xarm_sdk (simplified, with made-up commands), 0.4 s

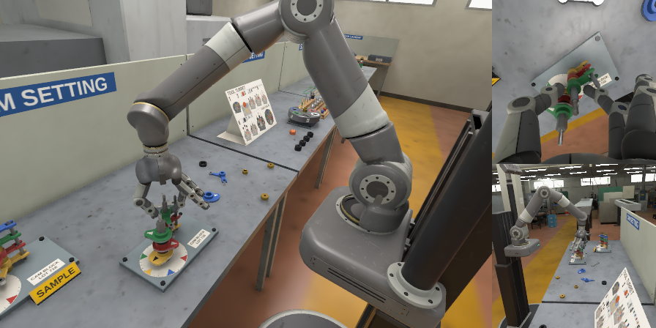R 532 233 977, -5 -2 -100, -51 -86 4, 34, tips 0 -29 175, 30 113 167, 0 28 178, -30 110 169. Base. Camera 37 608 1482, 47 -73 -50, -81 -58 9
arm.set_servo_cartesian([531.7, 232.8, 977.0, 177.5, 2.1, -30.7])
arm.set_gripper_position(188)
arm.move_thumb(0.0, -29.5, 175.5)
arm.move_index(30.3, 113.2, 166.6)
arm.move_middle(0.0, 27.5, 178.2)
arm.move_ring(-30.3, 110.0, 169.0)
base.move(0.0, 0.0, 0.0)

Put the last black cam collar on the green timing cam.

arm.set_servo_cartesian([541.0, 215.7, 1030.5, 177.5, 2.1, -30.6])
arm.set_gripper_position(222)
arm.move_thumb(0.0, -33.9, 175.5)
arm.move_index(30.3, 124.8, 157.1)
arm.move_middle(0.0, 31.9, 178.2)
arm.move_ring(-30.3, 118.9, 162.0)
